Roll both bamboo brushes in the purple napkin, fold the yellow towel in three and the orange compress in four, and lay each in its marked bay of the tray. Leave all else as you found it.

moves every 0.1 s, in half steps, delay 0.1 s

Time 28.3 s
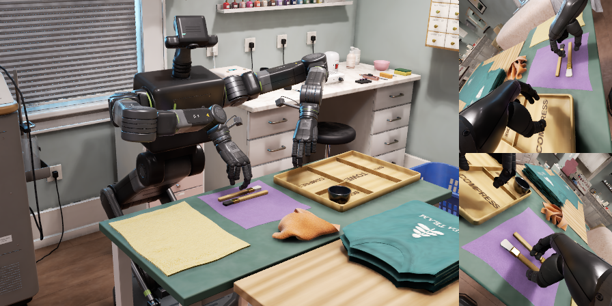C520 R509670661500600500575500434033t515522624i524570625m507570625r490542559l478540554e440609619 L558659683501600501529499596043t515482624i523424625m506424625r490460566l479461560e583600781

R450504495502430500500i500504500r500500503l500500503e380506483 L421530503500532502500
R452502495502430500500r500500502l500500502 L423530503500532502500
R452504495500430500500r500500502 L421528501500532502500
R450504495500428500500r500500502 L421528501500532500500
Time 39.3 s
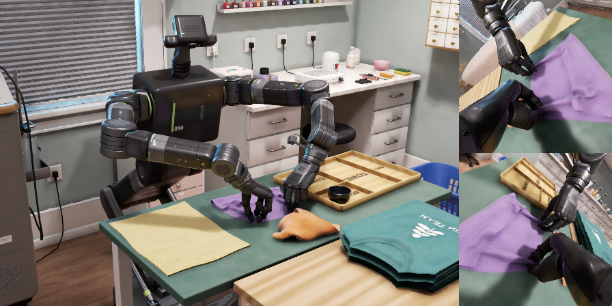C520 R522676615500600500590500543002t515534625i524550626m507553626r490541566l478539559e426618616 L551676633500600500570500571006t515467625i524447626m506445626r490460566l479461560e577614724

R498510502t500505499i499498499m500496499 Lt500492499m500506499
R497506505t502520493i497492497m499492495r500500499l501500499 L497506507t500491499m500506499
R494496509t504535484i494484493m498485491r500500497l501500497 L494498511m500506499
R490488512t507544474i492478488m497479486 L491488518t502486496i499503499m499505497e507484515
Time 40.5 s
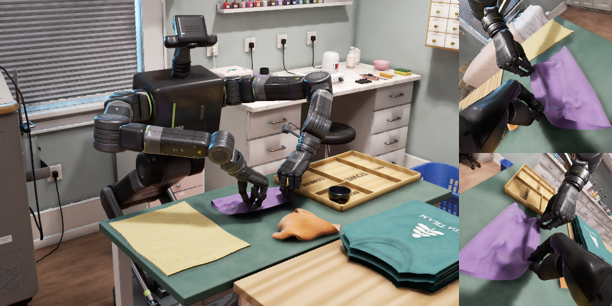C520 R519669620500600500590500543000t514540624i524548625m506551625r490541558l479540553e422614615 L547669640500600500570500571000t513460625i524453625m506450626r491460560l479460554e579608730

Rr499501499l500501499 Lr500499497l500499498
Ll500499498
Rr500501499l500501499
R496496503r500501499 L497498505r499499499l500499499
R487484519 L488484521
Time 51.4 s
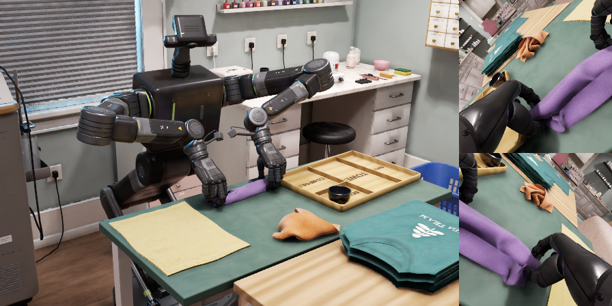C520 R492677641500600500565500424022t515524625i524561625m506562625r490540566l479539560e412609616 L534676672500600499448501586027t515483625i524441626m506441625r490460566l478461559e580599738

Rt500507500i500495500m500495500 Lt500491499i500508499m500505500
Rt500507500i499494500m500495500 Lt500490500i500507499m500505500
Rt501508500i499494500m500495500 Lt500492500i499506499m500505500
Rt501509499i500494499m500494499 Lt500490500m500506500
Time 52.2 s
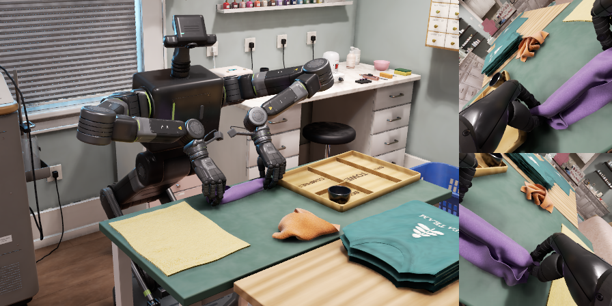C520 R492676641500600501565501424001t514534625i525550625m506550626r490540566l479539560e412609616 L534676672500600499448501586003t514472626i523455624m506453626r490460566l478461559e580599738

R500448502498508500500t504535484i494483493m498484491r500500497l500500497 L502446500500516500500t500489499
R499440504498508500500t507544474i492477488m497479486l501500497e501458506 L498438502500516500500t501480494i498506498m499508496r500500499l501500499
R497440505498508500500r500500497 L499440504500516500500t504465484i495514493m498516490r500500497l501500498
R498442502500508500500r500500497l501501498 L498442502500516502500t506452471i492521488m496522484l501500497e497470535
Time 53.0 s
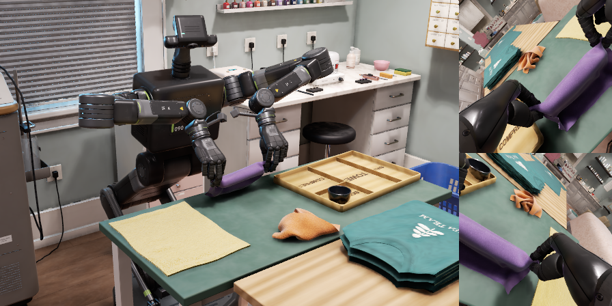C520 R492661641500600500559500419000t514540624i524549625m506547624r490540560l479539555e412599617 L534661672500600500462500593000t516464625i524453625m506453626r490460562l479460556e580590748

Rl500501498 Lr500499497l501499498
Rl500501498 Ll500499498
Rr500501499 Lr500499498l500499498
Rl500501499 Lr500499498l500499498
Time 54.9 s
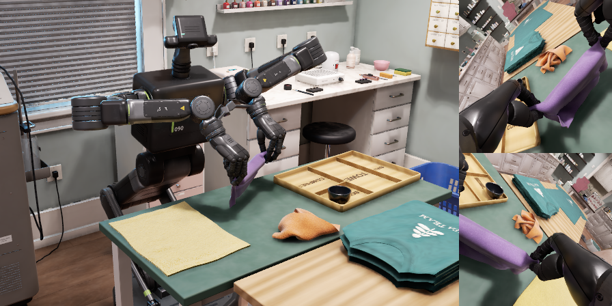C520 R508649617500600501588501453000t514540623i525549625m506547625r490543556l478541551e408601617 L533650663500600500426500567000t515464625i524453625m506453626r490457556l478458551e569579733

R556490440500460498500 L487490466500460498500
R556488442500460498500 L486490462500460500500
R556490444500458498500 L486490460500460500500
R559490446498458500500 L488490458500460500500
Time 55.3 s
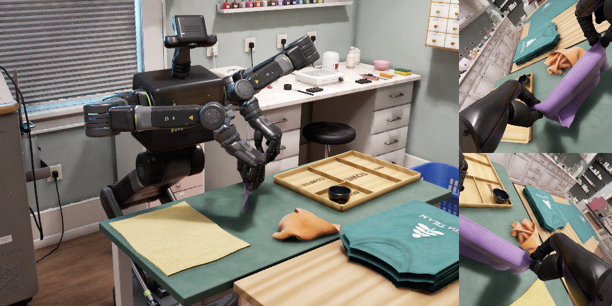C520 R519648605500600501597500477000t514540623i525549625m506548625r490543556l478541551e417605616 L531648656500600500411500546000t515464625i524453625m506453626r490457556l478458551e561577722

R559490450498460500500 L487490456500460500500
R560488452498462498500 L485490456500460500500
R548490464498468498500 L487492464500468500500
R525494483t507540476 L492494481
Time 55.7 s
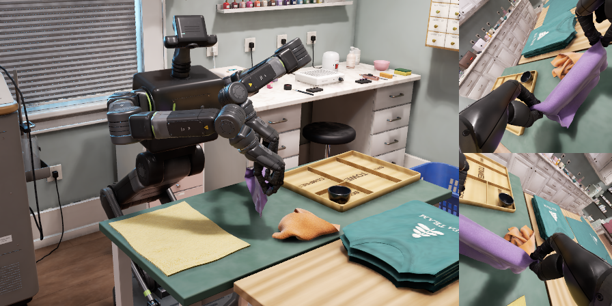C520 R530646594500600501600500503000t514541623i525550626m506548625r490543556l478541551e435609618 L529647647499600500402499520000t515463625i524453625m506453626r490457556l478458551e552578711

R506496497
hold
R498498502500500500500
R500498502
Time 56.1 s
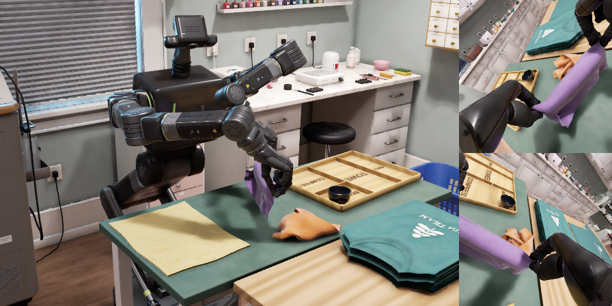C520 R534646592500600500599500511000t515541623i525550626m506548625r490543556l478541551e441610620 L528646644500600500401500513000t515463625i524453625m506453626r490457556l478458551e549578708

hold
hold
hold
hold
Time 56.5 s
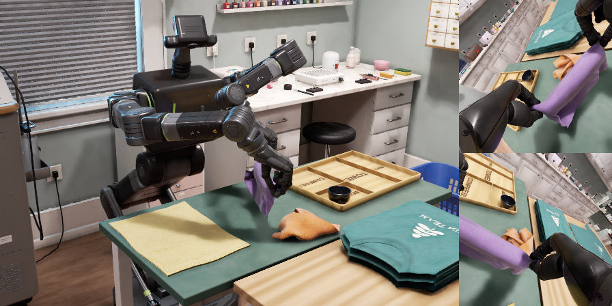C520 R534646592500600501599500511000t515541623i525550626m506548625r490543556l478541551e441610620 L528646644500600500401500513000t515463625i524453625m506453626r490457556l478458551e549578708

R499496504 L501496504
L501496504
hold
R500496502
hold
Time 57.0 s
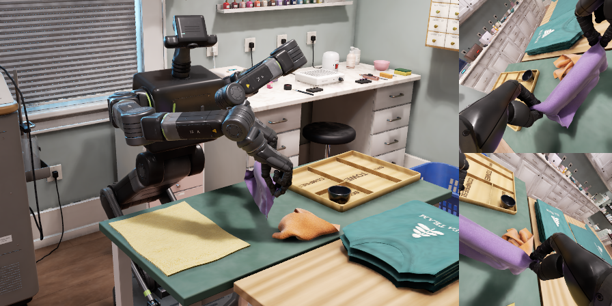C520 R534646592500600500599500511000t515541623i525550626m506548625r490543556l478541551e441610620 L528646644500600500401500513000t515463625i524453625m506453626r490457556l478458551e550578708

hold
hold
B501503503
B502506506
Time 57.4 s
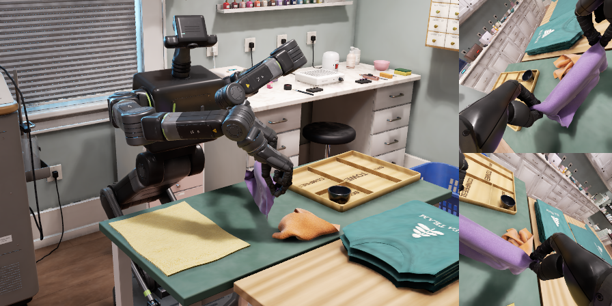C520 R534646592500600500599500511000t515541623i525550626m506548625r490543556l478541551e441610620 L528646644500600500401500513000t515463625i524453625m506453626r490457556l478458551e550578708

B502508509
B502508509
B502507508
B502504505
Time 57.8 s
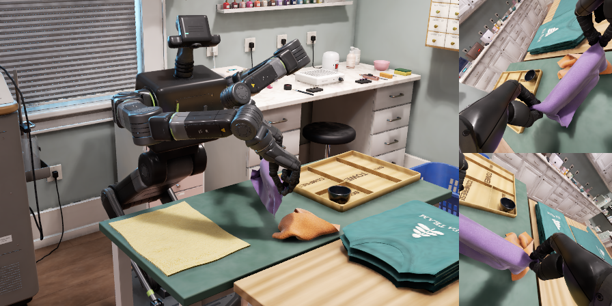C520 R540646595500600500599500513000t515542623i525551626m506547625r490543556l478541551e447610621 L533646647500600500401499511000t515463625i524453625m506453626r490457556l478458551e553578711

hold
hold
hold
B500501501
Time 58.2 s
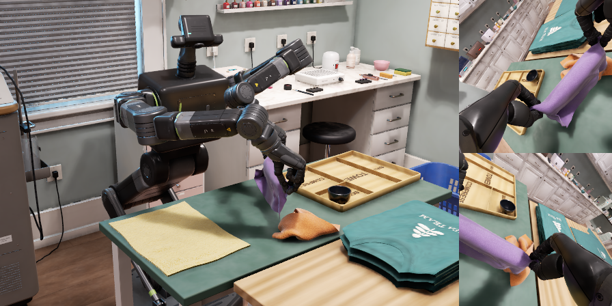C520 R542646596500600500599500514000t516542623i525551626m506547624r490543556l478541551e449610621 L535646648500600500401500510000t515463625i524453625m506453626r490457556l478458551e554578713

B500502502
B500502503
B501502503
B501503503
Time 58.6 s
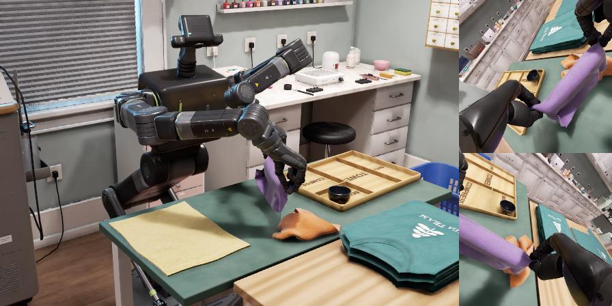C520 R543646596500600500599500515000t516542623i525551626m506547624r490543556l478541551e450610621 L535646649500600500401500510000t515463625i524453625m506453626r490457556l478458551e555578713

B501503503
B501503503
B501503504
B501504504
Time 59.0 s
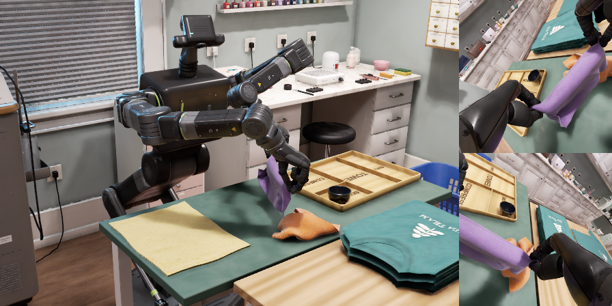C520 R546646598500600500599500516000t516542623i525551626m506547624r490543556l478541551e452610621 L537646650500600500400500509000t515463625i524453625m506453626r490457556l478458551e556578715

B501504505
B501505505
B501505505
B502505505
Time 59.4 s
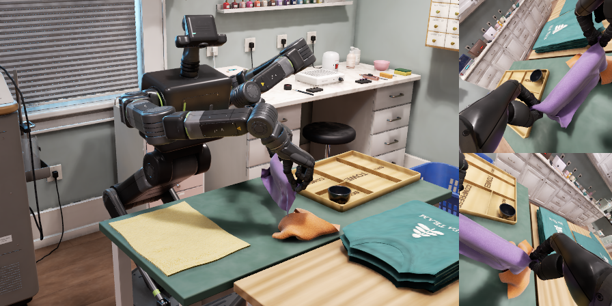C520 R549646600500600500599500517000t516542623i525551626m506547624r490543556l478541551e455610622 L540646651500600500400500508000t515463625i524453625m506453626r490457556l478458551e558578717

B502504506
B502505506
B501505506
B501506506
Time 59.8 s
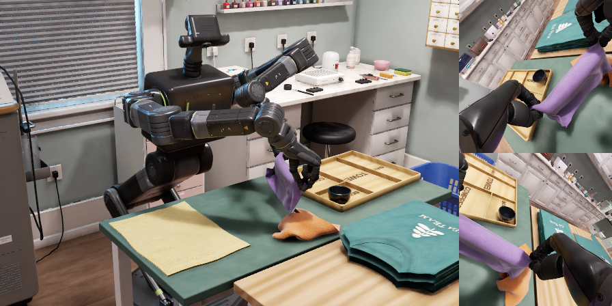C520 R553646602500600500598500518000t516542623i525551626m506547624r490543556l478541551e459610623 L544646653500600500400500506000t515463625i524453625m506453626r490457556l478458551e561578719

B501505506
B502506506
B502505506
B502506507
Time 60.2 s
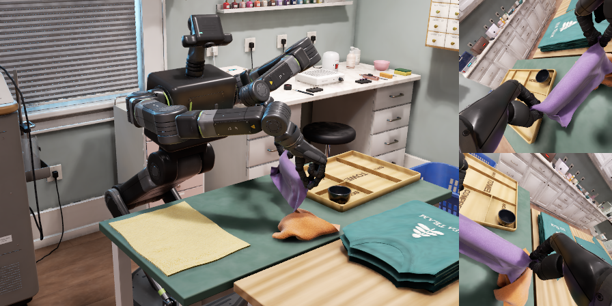C520 R558646605500600500598500520000t516542623i525551626m506547624r490543556l478541551e463610624 L547646656500600500400500504000t515463625i524453625m506453626r490457556l478458551e563578722

B502505507
B502506506
B501505506
B501506506
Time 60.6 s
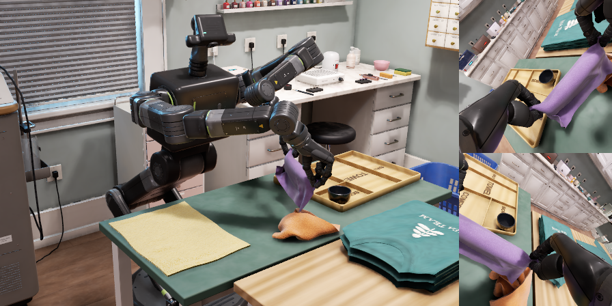C520 R563646607500600500598500522000t516542623i525551626m506547624r490543556l478541551e468610625 L551646658500600500400500503000t515463625i524453625m506453626r490457556l478458551e566578724

B502505506
B502505506
B501505506
B501505506
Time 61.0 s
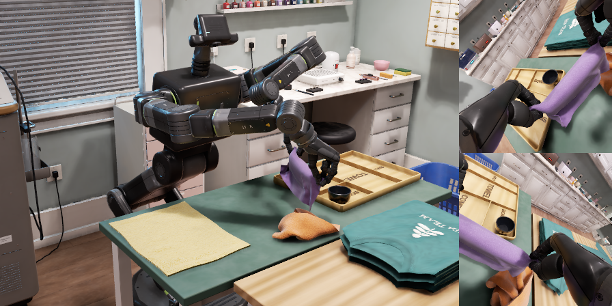C520 R567646610500600500597500524000t516542623i525551626m506547624r490543556l478541551e472610626 L555646661500600500400500501000t515463625i524453625m506453626r490457556l478458551e568578727

B502505505
B502504505
B501504505
B501504504
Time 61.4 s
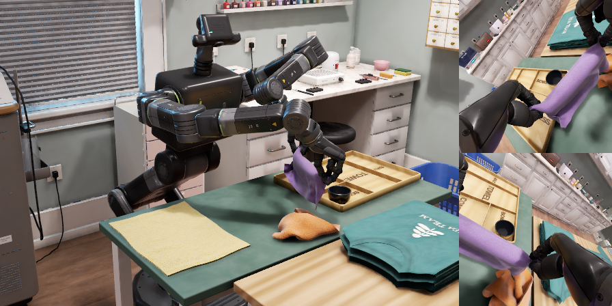C520 R571646612500600500597500525000t516542623i525551626m506547624r490543556l478541551e476610627 L558646663500600500400500499000t515463625i524453625m506453626r490457556l478458551e570578730

B501504504
B501503504
B501503504
B501503503
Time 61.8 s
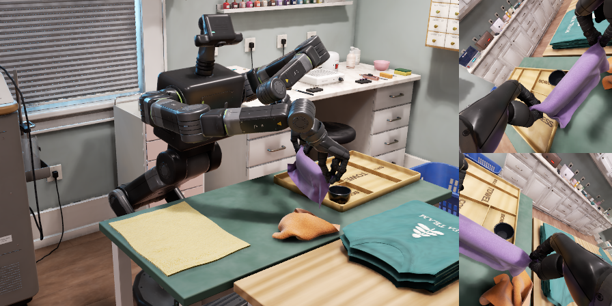C520 R574646614500600500596500526000t516542623i525551626m506547624r490543556l478541551e479610628 L560646665500600500400500498000t515463625i524453625m506453625r490457556l478458551e572578732

hold
B500502502
hold
B500501502
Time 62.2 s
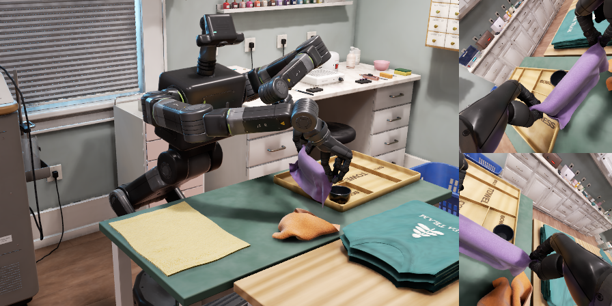C520 R576646616500600500596500527000t516542623i525551626m506547624r490543556l478541551e480610628 L562646666500600500400500497000t515463625i524453625m506453625r490457556l478458551e573578733

hold
hold
B501504504
B504513514
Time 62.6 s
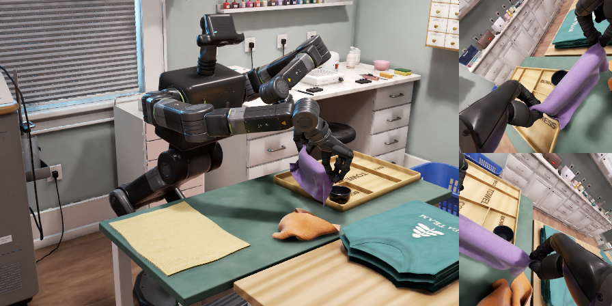C520 R577646616500600500596500527000t516542623i525551626m506547624r490543556l478541551e481610629 L562646667500600500400500497000t515463625i524453625m506453625r490457556l478458551e573578734

B508526530
B511540545
B513551558
B514559566
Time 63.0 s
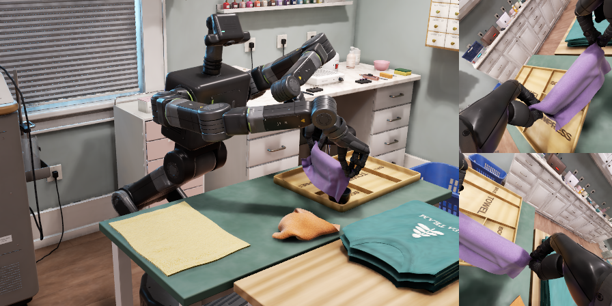C520 R594646629501600501594499534000t516542623i525551626m506547624r490543556l478541551e499610635 L576646678500600501401500490000t515463625i524453625m506453625r490457556l478458551e583578747

B515563571
B515561568
B514557564
Rm498483488 B512549555
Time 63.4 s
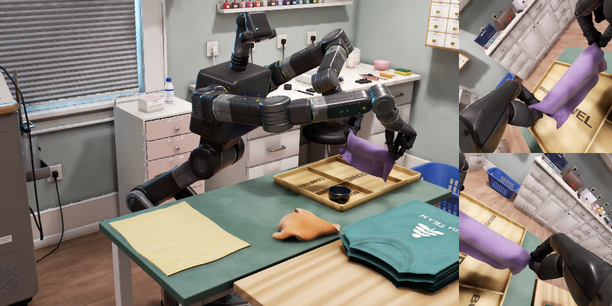C520 R637646670500600500586500552000t516542623i526551626m506546624r490543556l478541551e541610656 L610646715499600500404499471000t515463625i524453625m506453625r490457556l478458551e603578782

B509538544
B506523527
B503510512
hold
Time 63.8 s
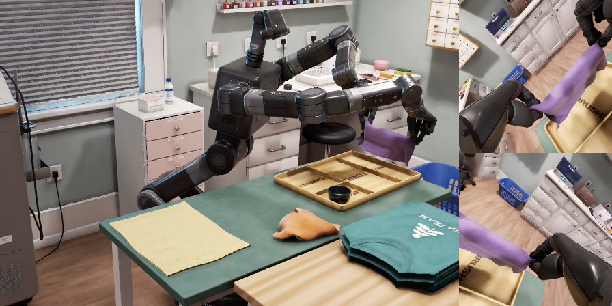C520 R660646702499600500578501562000t516542623i526551626m506545623r490543556l478541551e567610675 L628646743499600499409499459000t515463625i524453625m506453625r490457556l478458551e611578808

hold
hold
hold
hold
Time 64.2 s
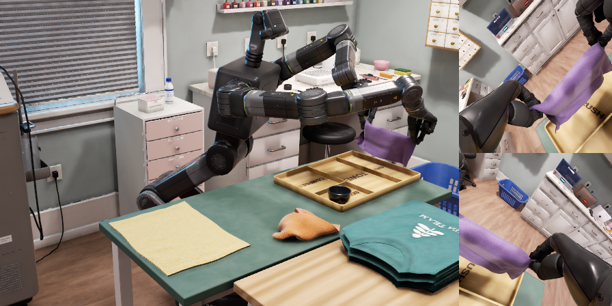C520 R660646701500600501578500562000t516542623i526551626m506545623r490543556l478541551e567610676 L627646742500600500409500459000t515463625i524453625m506453625r490457556l478458551e612578808

hold
hold
hold
hold
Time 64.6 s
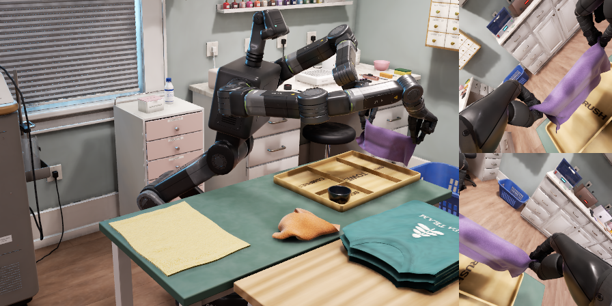C520 R660646702500600500578500563000t516542623i526551626m506545623r490543556l478541551e567610676 L627646743499600500409499458000t515463625i524453625m506453625r490457556l478458551e612578808

hold
hold
hold
hold
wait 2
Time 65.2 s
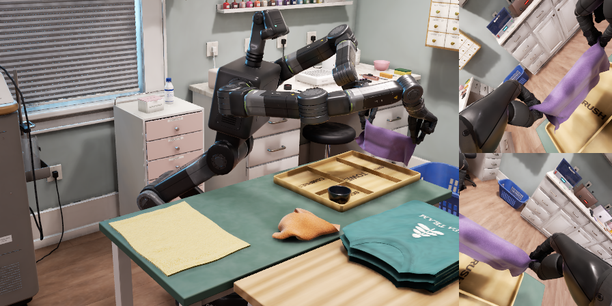C520 R660646702500600500578500563000t516542623i526551626m506545623r490543556l478541551e567610676 L627646743499600500409500458000t515463625i524453625m506453625r490457556l478458551e612578808

hold
hold
hold
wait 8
R496534503 L498534502
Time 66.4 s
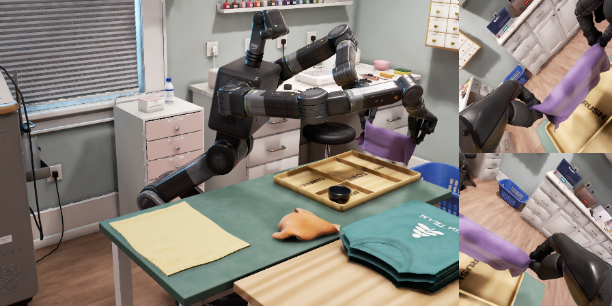C520 R660646702500600500578500563000t516542623i526551626m505545623r490543556l478541551e567610676 L627646743499600500409500458000t515463625i524453625m506453625r490457556l478458551e612578808

R494570501 L494570501
R484592493 L484590493
R477578484 L476578482
R467560478 L467562478e498530460
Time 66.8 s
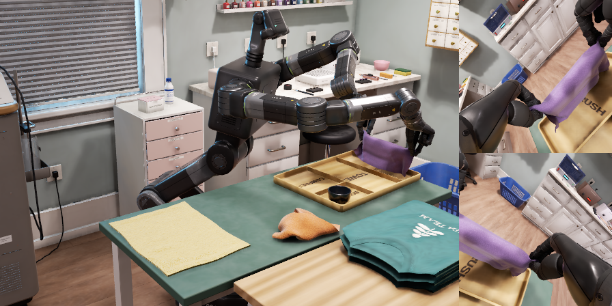C520 R659658701500600500578500563000t516542623i526551626m505545623r490543556l478541551e566616674 L626658742499600500409499458000t515463625i524453625m506453625r490457556l478458551e614583806

R463548477 L463552477
R465542478e470518473 L467542478e499536464
R470540483 L472540481e509554472
R477538488 L481538485e512560479
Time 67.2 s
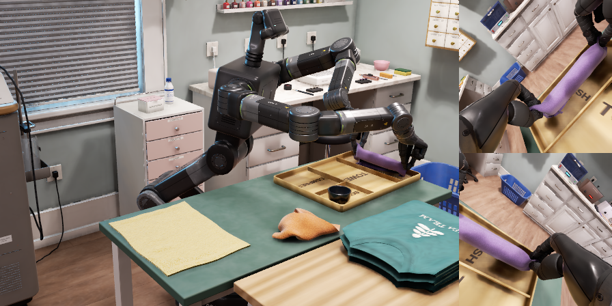C520 R653668696500600500578500563000t516542623i526551626m505545623r490543556l478541551e560621667 L620668737500600500409500458000t515463625i524453625m506453625r490457556l478458551e613589798

R482534493 L486534489e511556484
R489520498 L493518493e506536491
Le506524497
hold
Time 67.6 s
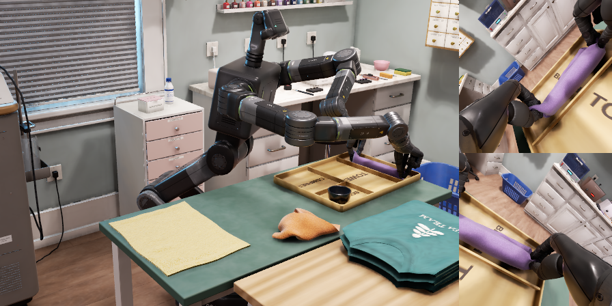C520 R650674694500600501578500563000t516542623i526551626m505545623r490543556l478541551e557624664 L618674734500600500409500458000t515463625i524453625m506453625r490457556l478458551e615599795

L500500502
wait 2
L498498502
hold
Rt505538477m498484489 Lt506456475i492520489m497520486
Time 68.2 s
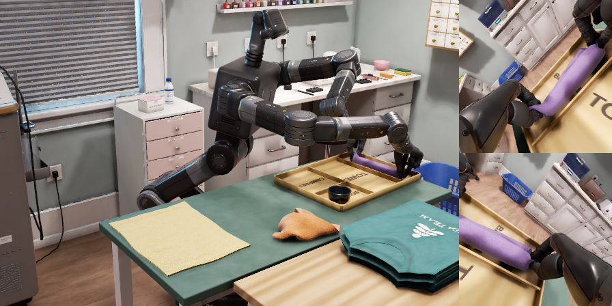C520 R650674694500600501578500563000t516542623i526551626m505545623r490543556l478541551e557624664 L618674734499600500409500458000t515463625i524453625m506453625r490457556l478458551e616600795

R500498500t503526486i494486493m499494494r500499502l500500501 L498498502t504468484i496511494m499510492r500501502l500501501
Rt500501498i498504499m501512501r500498507l501499503 L497498505t501494496i500492500m500490498r500501504l501503503e505510503
R502498498t498482501i500517499m500522501r500498506l500499505 Lt499514499i499478501m501481500r501503507l501502507
Rt497477502i501517499m499525503l500499504 L497498507t499518500i497479501m501477501r500502507
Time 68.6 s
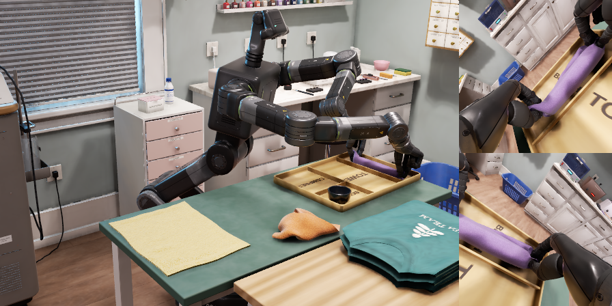C520 R650674694500600501578500563000t518542622i523557626m507551623r490541560l478541553e557624664 L617674735500600500409500458000t516461623i526448625m505447624r490458559l479460554e616600795

R502496500t498479502i500515499m499519502r500500502 L497498507t499518501i499482500m501482501l500500504
R500496500t499492501i499506500m499507501r500500502l500500502 L495498507t500507501i499493500m500492501r500500502
R502496500t500499500i500501500m500501500r500500502 L495498505t500501500m500499500r500500502l500500501
R502492500r500500502l500500502 L495494505
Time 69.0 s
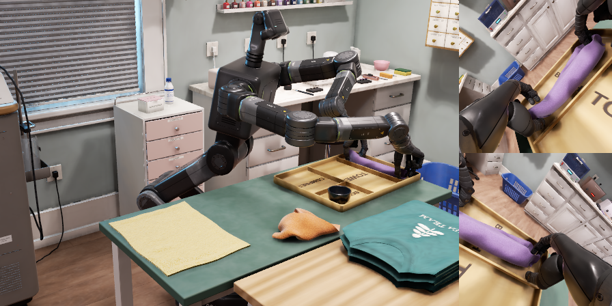C520 R651674693500600500578500563038t515520625i524573625m506573626r490540564l478540557e557625664 L617674735500600500409500458037t515479624i524428625m507427625r490460565l479461559e616601796

R504468497i500499500m500499500r500500502 L495470507m500501500
R501440496l501500501 L494442509500502500500
R486422492500506500500l501499501 L489424508500510500500
R464426493500512500500e466460474 L481428508500522498500
